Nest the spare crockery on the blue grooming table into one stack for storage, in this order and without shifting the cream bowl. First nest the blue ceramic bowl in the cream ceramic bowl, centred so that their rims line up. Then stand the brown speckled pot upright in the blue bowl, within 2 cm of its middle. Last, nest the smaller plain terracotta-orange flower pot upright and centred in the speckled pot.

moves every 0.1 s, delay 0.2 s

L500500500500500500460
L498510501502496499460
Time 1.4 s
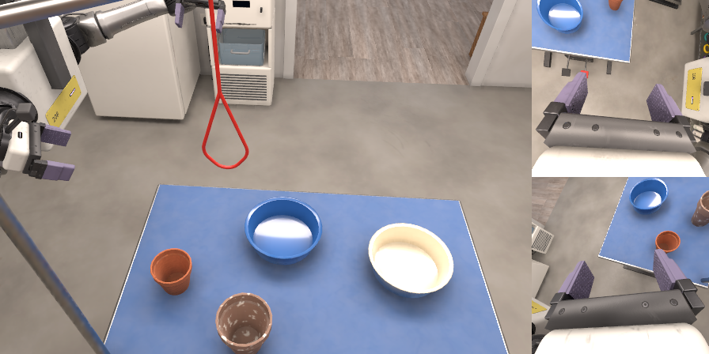C546 R398652409575557532536506407094e331693361 L454633509485573433401491513094e427648595

L494526502505490497460
L492538502508486495460
L491541503509485494467
L491541503509485495500
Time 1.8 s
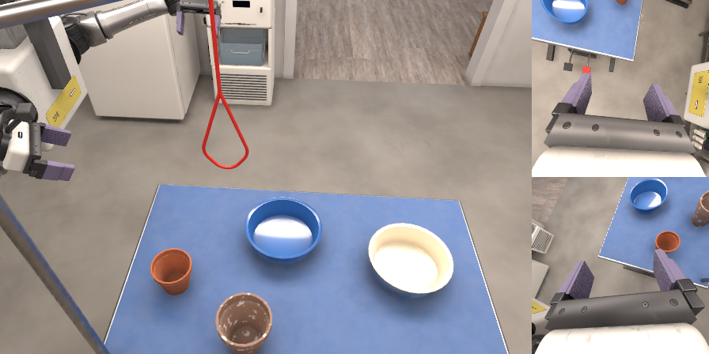C546 R397652409575557532536506407094e331693361 L452644510498579438400496498069e425650601

L491541503509485495500
L491541503509484495500
L491541504509484494500
L490541504509485494500
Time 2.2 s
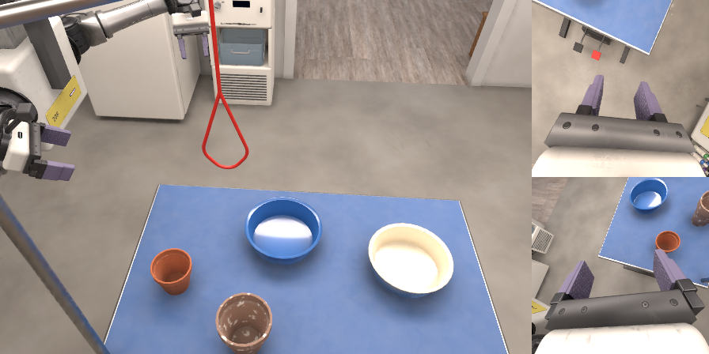C546 R397652409575557532536506407094e331693361 L449659511515585449402504478050e423652607

L490540504509485495500
L490540504509484495500
L490541504509484495500
L490540504509485495500
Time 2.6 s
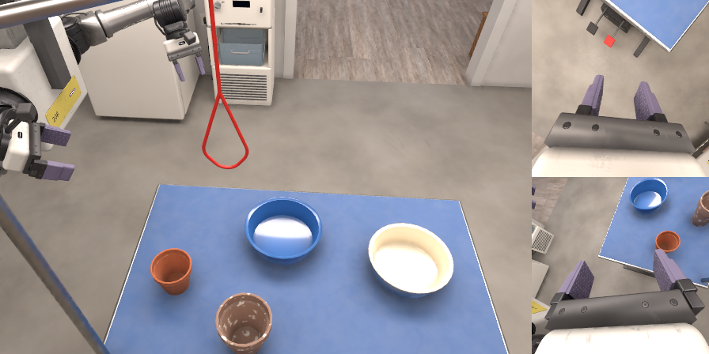C546 R398652409575557532536506407094e331693361 L444678513534588467412517456050e423654608

L490540504508485495500e506504486
L490540504509484494500e508505483
L490540504509484494500e509506479
L489538503509485495500
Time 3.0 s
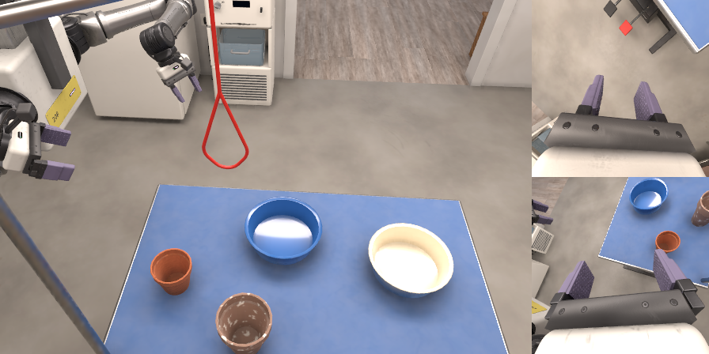C546 R397652409575557532536506407094e331693361 L440695515546588488425530441050e426656603

L490537504508486496500
L493527503506489497500
L497512502
L499502500
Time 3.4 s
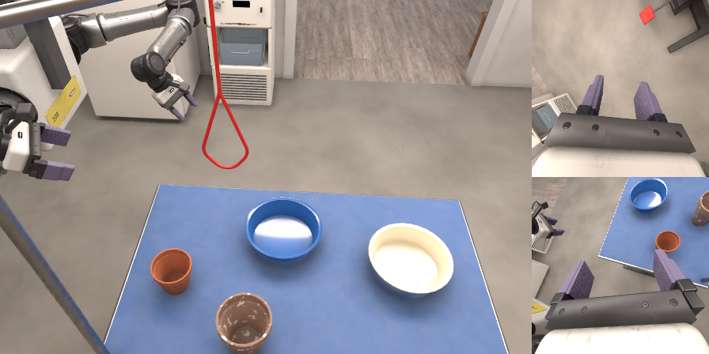C546 R397652409575557532536506407094e331693361 L437707516551586505439540432050e429661594

hold
hold
L500500500 B502500497
B506500490
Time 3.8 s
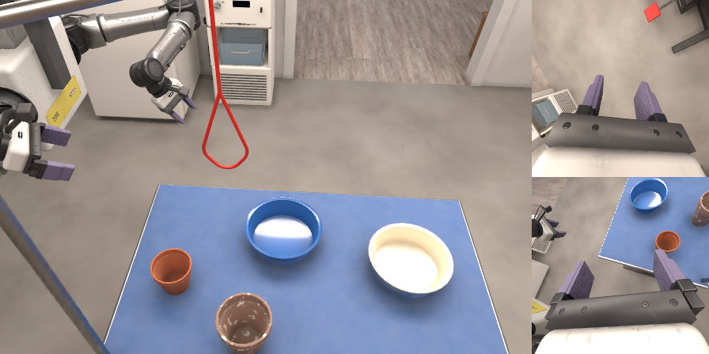C546 R397652409575557532536506407094e331693361 L436708516551586505439540432050e429661593

B512500480
B519500469
B525501459
B531502450
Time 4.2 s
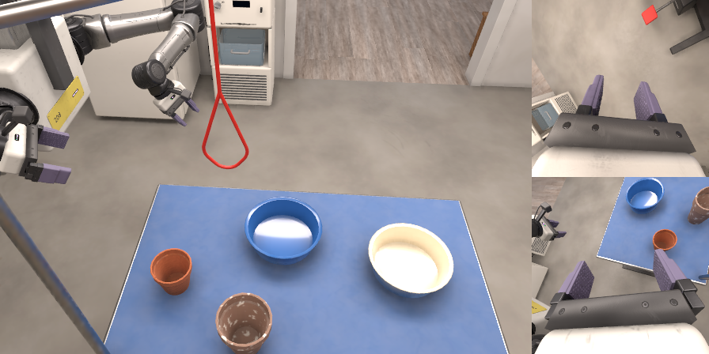C546 R396652404577557527530506405094e328693360 L442708508551586501434540436050e438661588

B537503441
B542505434
B546508428
B549511423
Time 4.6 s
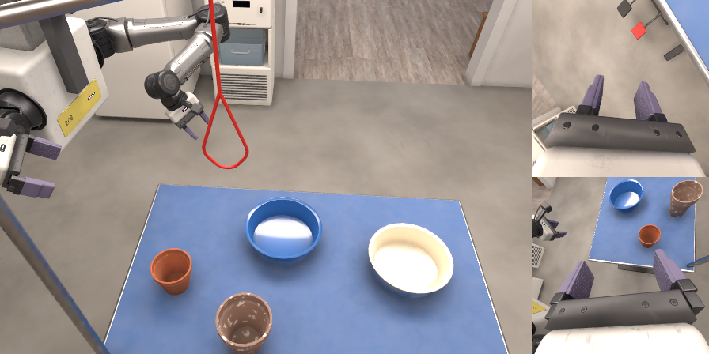C546 R393652395581557516515506401094e318693361 L454708491551586494426540447050e464661568

B551514419
B552517416
B552521415
B550524416
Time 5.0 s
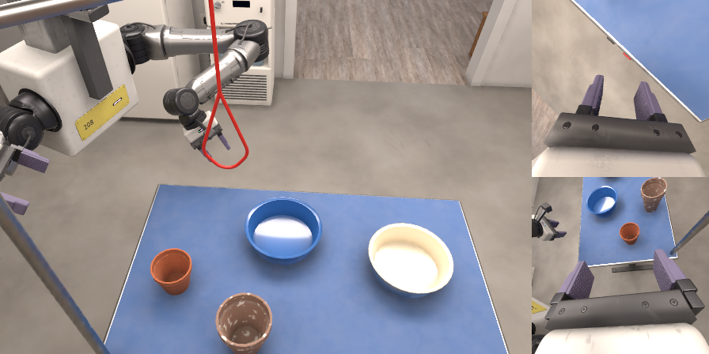C546 R387652385582557497492506400094e307693370 L468708464548586482415540465050e496661537

B547526418
B544528420
B539528425
B534528430
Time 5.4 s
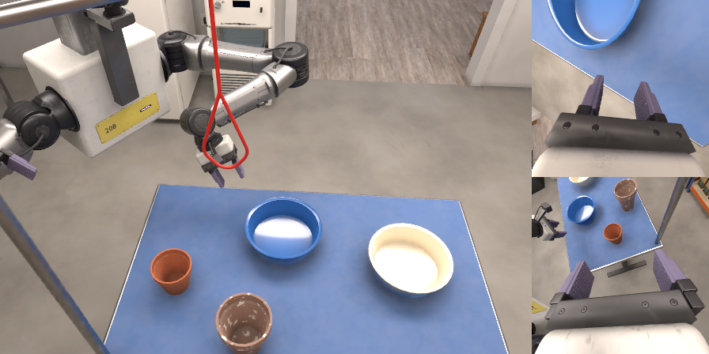C546 R380652382579557477469506405094e298693386 L478707439543586471410540486050e521661504

B529527436
B524524444
B519521454
B514517463
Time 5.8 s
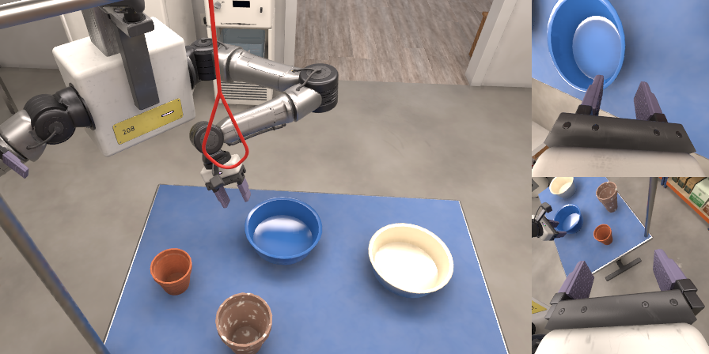C546 R373652385573557462450506413094e294693404 L481707421536586463409540505050e535661478

B510512473
B506508483
hold
hold
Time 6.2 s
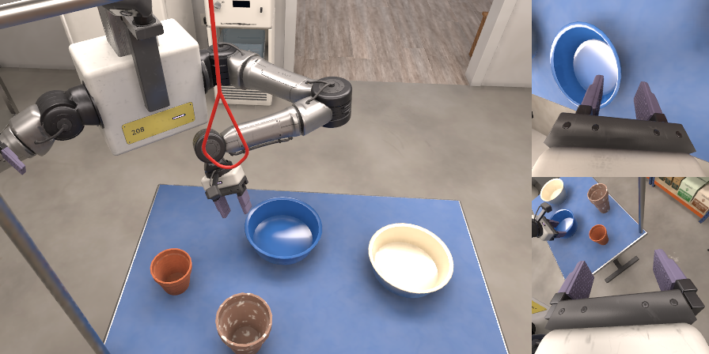C546 R371652387570557457444505417094e293693413 L481707416533586461409540512050e540661466

hold
hold
hold
L502502500
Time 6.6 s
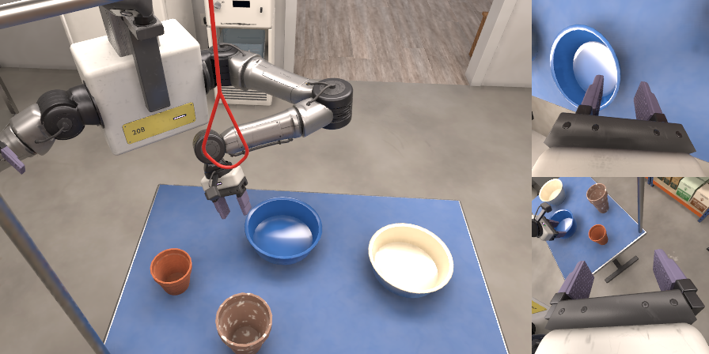C546 R371652387570557457444505417094e293693413 L481708416533586461409540511050e540661466

L508515499
L515529499
L517535499
L516533499
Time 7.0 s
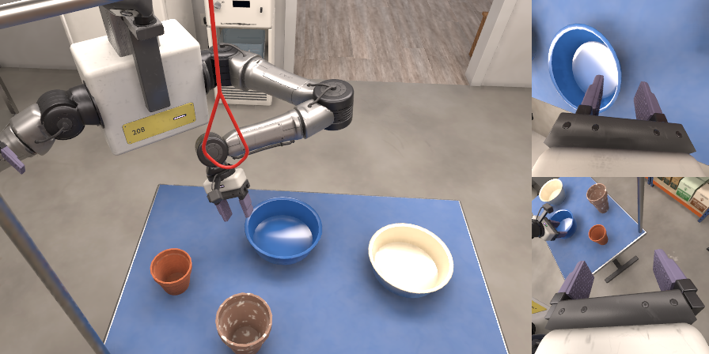C546 R371652387570557457444505417094e293693413 L484713416533586461409540511050e542665468

L512526499
L508519499
L504510499
hold
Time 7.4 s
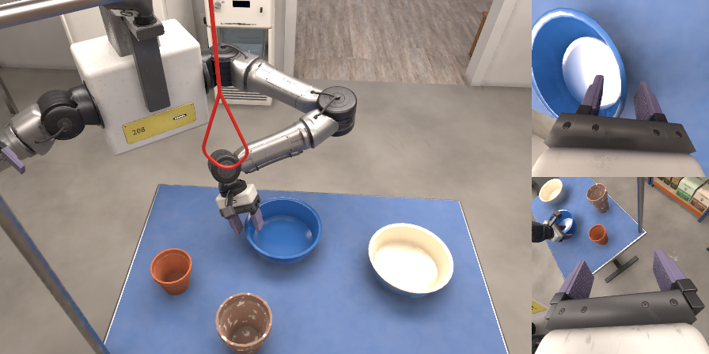C546 R371652387570557457444506417094e293693413 L489725415533586461409540511050e545672472

L500500500
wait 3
L500500500500500500460
L500500500500500500460
L500500500500500500460
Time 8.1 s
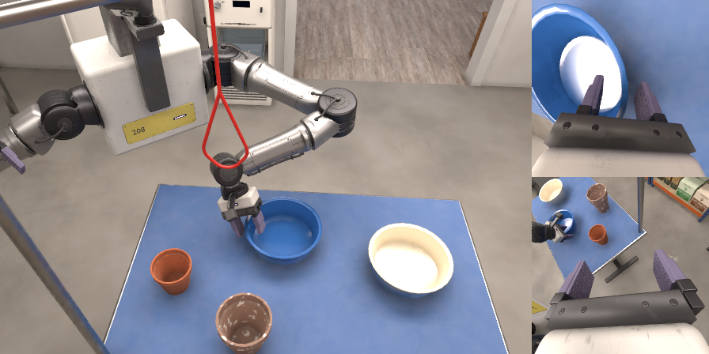C546 R371652387570557457444506417094e293693413 L489725415533586461409540511050e545672472

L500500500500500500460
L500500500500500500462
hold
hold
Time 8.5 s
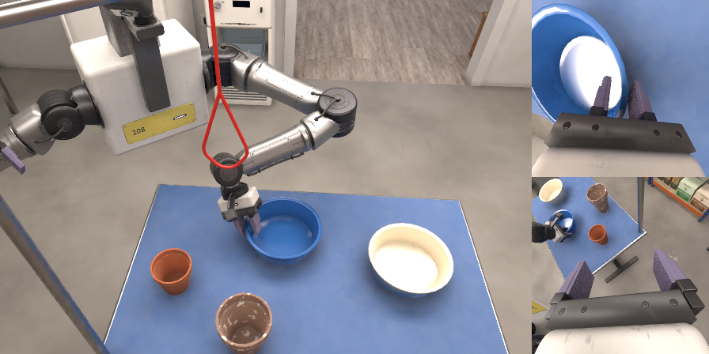C546 R371652387570557457444506417094e293693413 L489725415533586461409540511016e545672472

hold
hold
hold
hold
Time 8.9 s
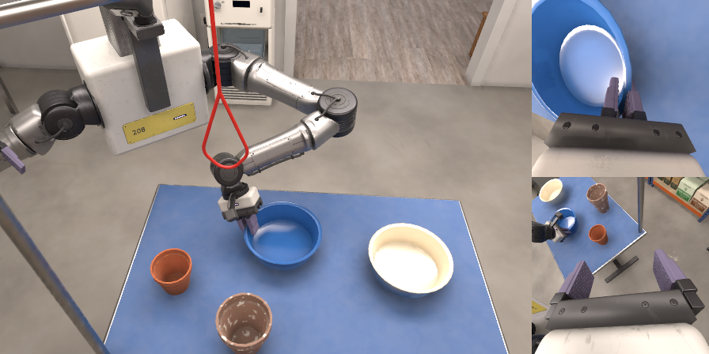C546 R371652387570557457444506417094e293693413 L490725415533586461409540511011e545672472

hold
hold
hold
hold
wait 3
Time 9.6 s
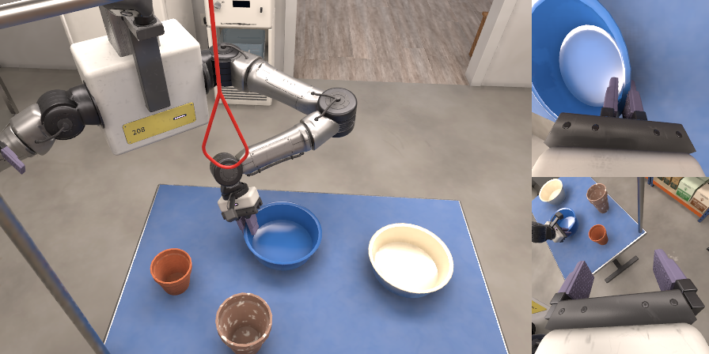C546 R371652387570557457444506417094e293693413 L489726415533586461409540512007e545672472

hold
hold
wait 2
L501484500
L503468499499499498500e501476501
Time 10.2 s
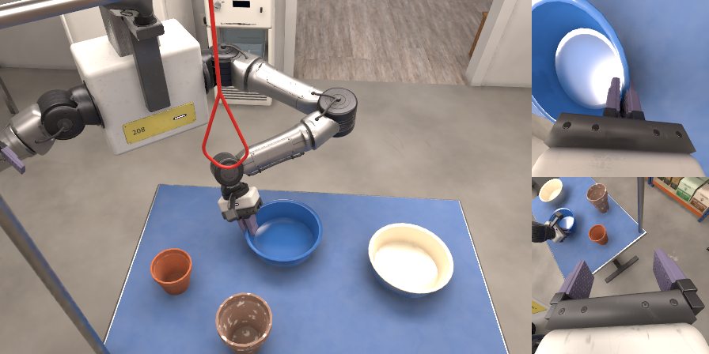C546 R371652387570557457444506417094e293693413 L489726415532586461409539511007e545672472

L513455495499497498500
L525452491499494498500
L538460487500493498500
L546472483500493498500
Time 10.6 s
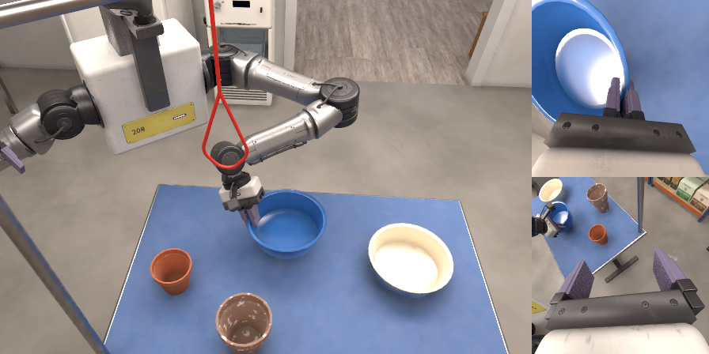C546 R371652387570557457444505417094e293693413 L496708413535586463408539506007e547663475

L552483481499493498500
L554489481499493498500
L555493481499493498500
L554496480500492498500
